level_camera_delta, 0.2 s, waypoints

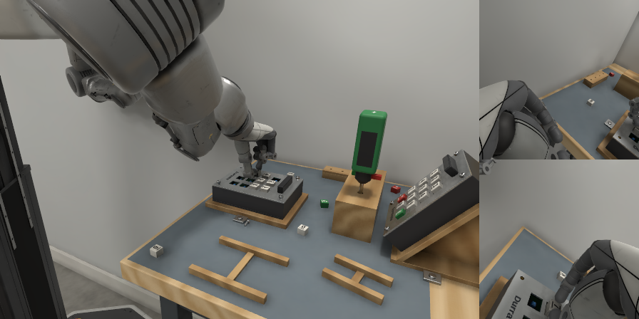R 41 289 667, 15 98 13, 55 -19 81, 2, tips 18 38 123, 19 64 124, 7 48 69, -11 46 62. L -96 250 818, 32 69 -65, -85 -9 -52, 3, tips 17 -36 122, 18 -65 124, 7 -47 81, -11 -44 71. Base. Camera 1230, 0 36 93, 100 -1 0

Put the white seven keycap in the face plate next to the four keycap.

R500501498504500501498t500506498i501494497m500500500 L500500500500500500501t500501500i500500500m500500500r500500501 B500500500
